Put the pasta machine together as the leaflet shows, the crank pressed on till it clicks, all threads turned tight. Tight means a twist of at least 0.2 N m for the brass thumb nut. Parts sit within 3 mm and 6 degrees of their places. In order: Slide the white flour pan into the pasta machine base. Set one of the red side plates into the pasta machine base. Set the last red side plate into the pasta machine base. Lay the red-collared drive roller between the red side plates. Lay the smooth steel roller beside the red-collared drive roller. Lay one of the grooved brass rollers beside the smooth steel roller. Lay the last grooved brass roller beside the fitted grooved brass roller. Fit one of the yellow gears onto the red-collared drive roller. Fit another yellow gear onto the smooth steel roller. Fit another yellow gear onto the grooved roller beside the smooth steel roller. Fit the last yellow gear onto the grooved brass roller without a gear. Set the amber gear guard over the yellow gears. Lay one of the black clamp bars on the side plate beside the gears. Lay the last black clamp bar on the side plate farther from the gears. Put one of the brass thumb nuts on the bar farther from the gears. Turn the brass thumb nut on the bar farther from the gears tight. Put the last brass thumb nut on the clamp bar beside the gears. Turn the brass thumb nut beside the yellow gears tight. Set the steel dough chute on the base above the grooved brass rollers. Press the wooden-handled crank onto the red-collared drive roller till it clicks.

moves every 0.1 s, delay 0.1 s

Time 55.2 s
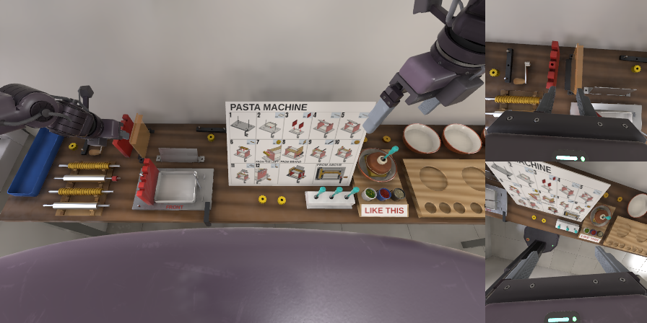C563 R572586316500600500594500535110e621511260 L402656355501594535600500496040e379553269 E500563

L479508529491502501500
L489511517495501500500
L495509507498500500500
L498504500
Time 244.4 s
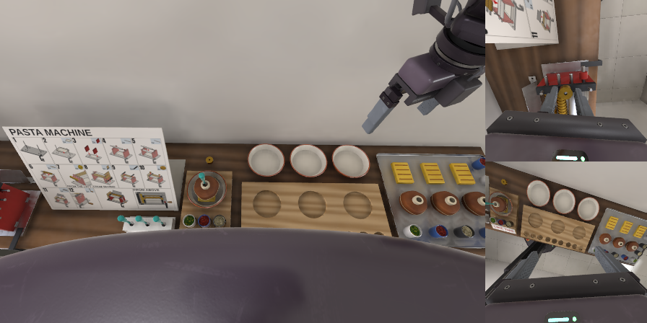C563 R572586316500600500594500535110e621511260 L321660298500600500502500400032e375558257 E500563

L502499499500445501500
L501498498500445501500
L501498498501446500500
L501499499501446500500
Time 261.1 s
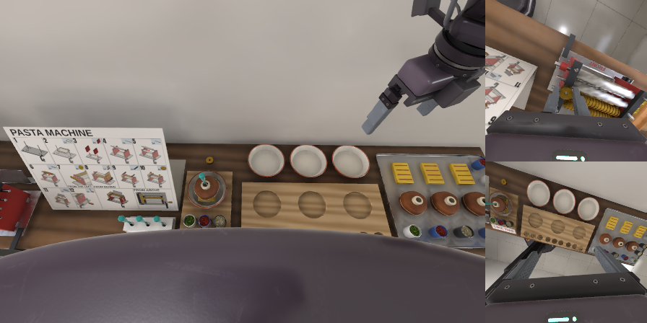C563 R572587316500600500594500535110e622511261 L321660298500600499405500469025e375556257 E500563

hold
L503498500500517500500
L503498500500531500500
L503498500501524500500
hold
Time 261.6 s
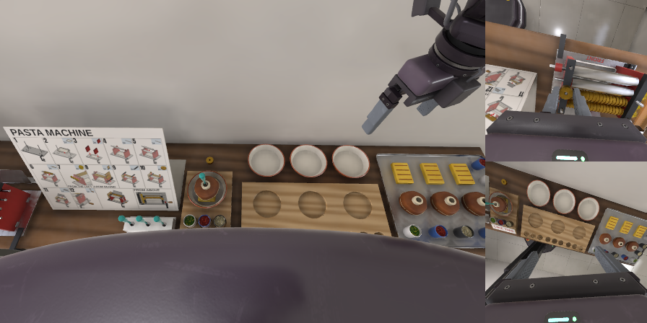C563 R572587316500600500594500535110e622511261 L321660298499600500400499497026e375556257 E500563

hold
L503498500500518500500
L503498500500531500500
L504498500500523499500
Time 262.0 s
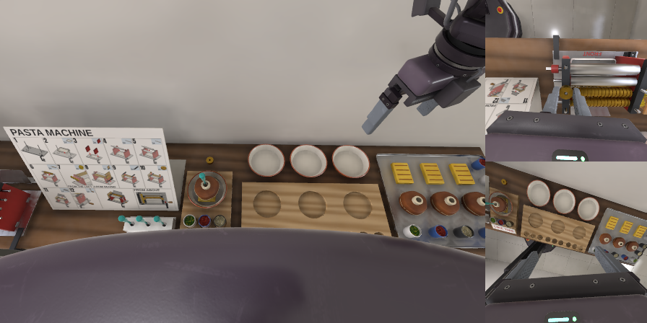C563 R572587316500600500594500535110e622511261 L321660298499600500402499521025e375555257 E500563

hold
hold
hold
L502498499500500500500
hold
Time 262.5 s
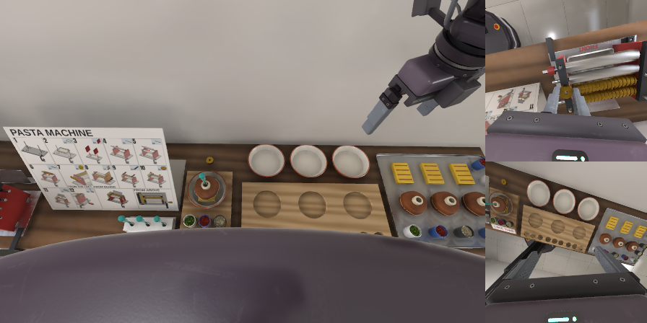C563 R572587316500600500594500535110e622511260 L321660298499600500404499529024e375555257 E500563

hold
hold
L502498498500499500510
hold
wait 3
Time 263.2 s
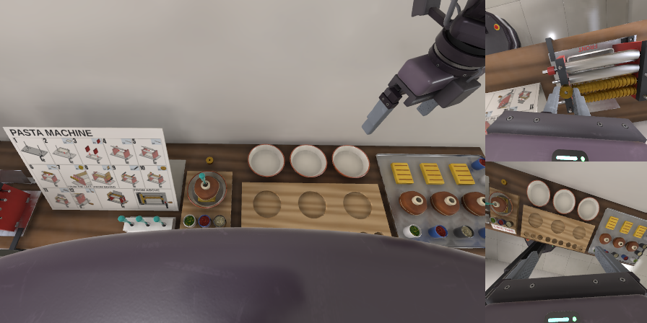C563 R572587316500600500594500535110e622511260 L321660298499600500404499529025e375555257 E500563

hold
hold
hold
hold
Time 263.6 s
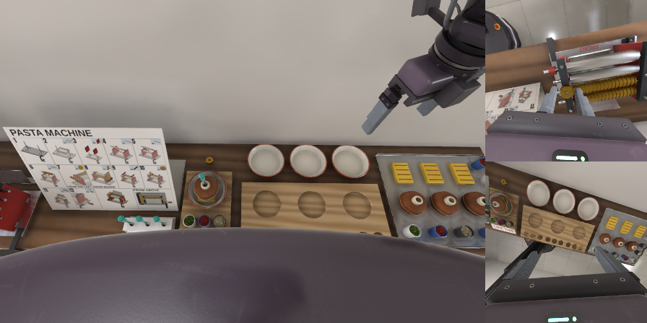C563 R572587316500600500594500535110e621511261 L321660298499600500404499528034e375555257 E500563

L501499499
L500499499
L500499498
hold
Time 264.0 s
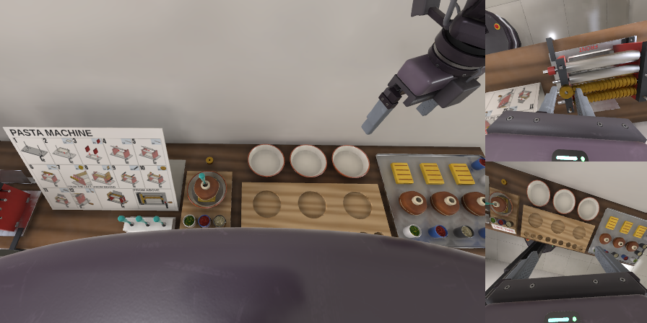C563 R572587316500600500594500535110e621511261 L320660298499600499404499528034e375555258 E500563

hold
hold
L503489499
L505479499500500500508
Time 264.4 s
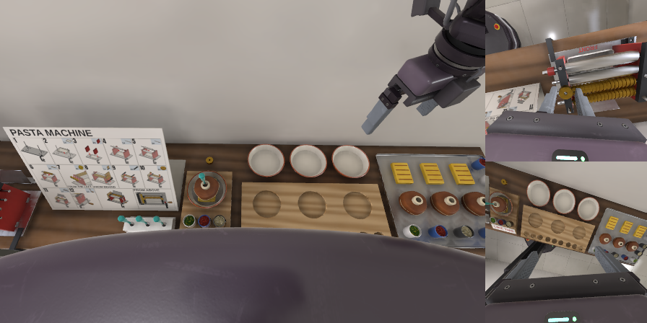C563 R572587316500600500594500535110e621511260 L321658298499600499404499528034e375555256 E500563

L515475503
L526477506
L537479510500497500500
L544480512500492500500
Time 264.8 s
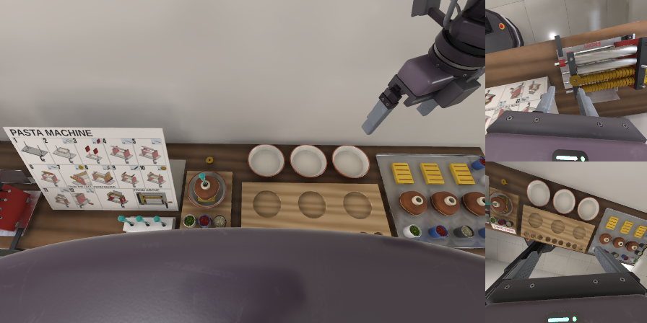C563 R572587316500600500594500535110e621511261 L328650301499600500404499528042e373551250 E500563

L547481514500487500500
L546482514500483499500
L545482513501482499500
L545482513500482499500
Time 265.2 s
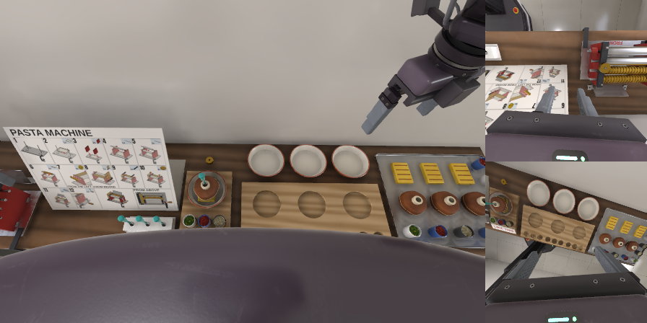C563 R572587316500600500594500535110e621511261 L351641308499600500400499503042e372549241 E500563

L545482513500481500500
L546482513500481500500
L545482513500481499500
L543483513500482499500
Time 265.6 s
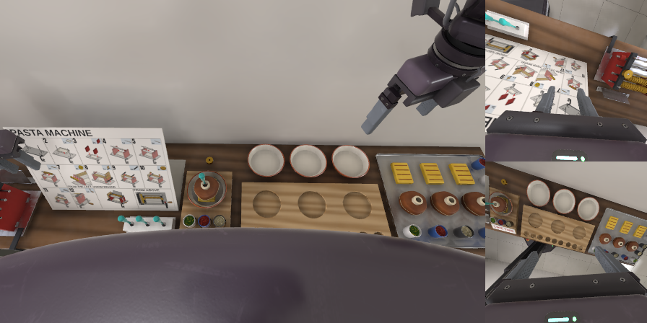C563 R572587316500600500594500535110e621511261 L370633314499600500403499475042e372549243 E500563

L537486510500485500500
Re499499501 L529489507500488500500e501493513
L525490506500490499500e503490513
L529487509500487499500e504487516
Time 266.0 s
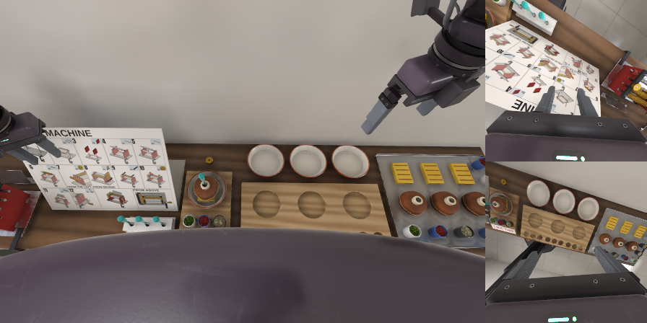C563 R572587316500600500594500535110e621511260 L383628319500600500410500457042e372547247 E500563

L537485510500485500500e505484522
L543483512500483500500
L546482513500482500500
L546483513500481500500e511480530
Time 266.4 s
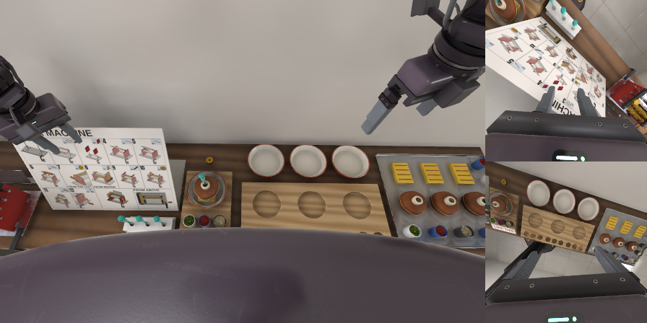C563 R572587316500600500594500535110e621511261 L398622324500600500421500438042e374542254 E500563

L545483513500481500500
L545484513500481499500
L545488512500481499500e519480532
L544493513500481500500e522480533
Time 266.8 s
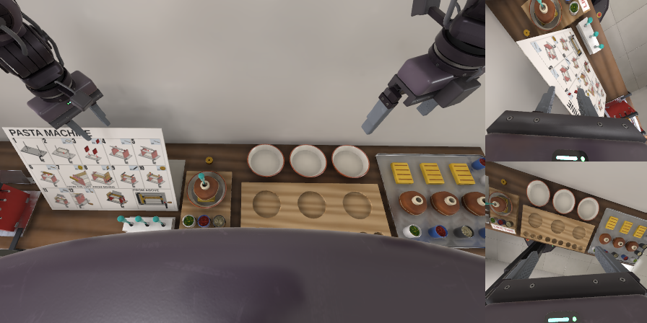C563 R572587316500600500594500535110e621510260 L421615331500600500445500416042e381531271 E500563

L544498513501482500500e524486533
L544504513501482499500
L544507513500481499500
L544509513500481499500
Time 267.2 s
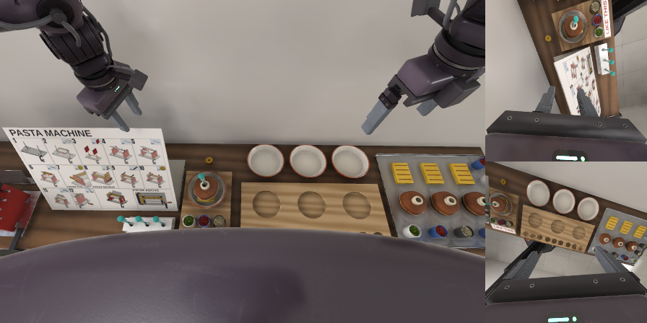C563 R572587316500600500594500535110e621511260 L440616337500600500471500404042e392528285 E500563

L543510512500481500500
L538517511500484500500
L531530509501490499500e526512524
L525541507501495499500
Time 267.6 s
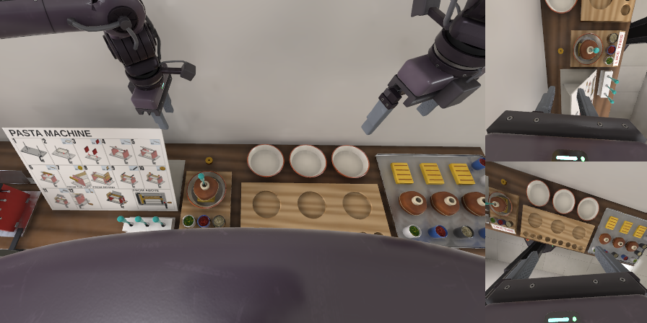C563 R572587316500600500594500535110e620511260 L457625343500600500493500400042e404531297 E500563

L521547506501497500500
L518549505500497500500
L518549505500497500500
L517549505501498500500
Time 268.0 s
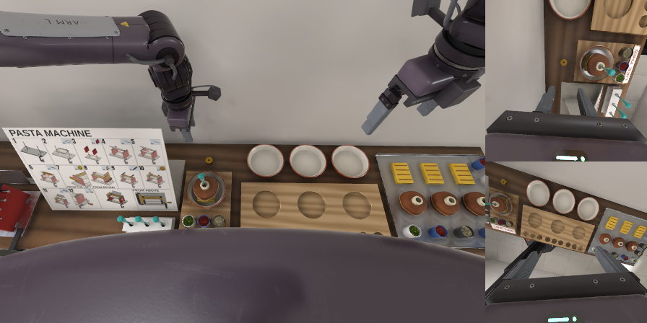C563 R572587316500600500594500535110e621511260 L467647346500600499498499400042e415543306 E500563

L512550503
L507551501
L504550501
L503544501
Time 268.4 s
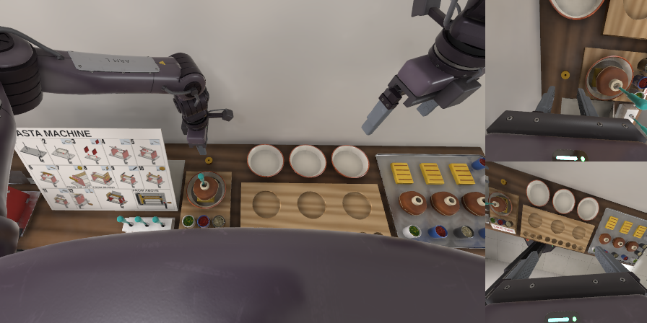C563 R572587315500600500594500535110e620511260 L471670347500600500499500400042e424557309 E500563

L502533500
L500521499
L499509499
hold
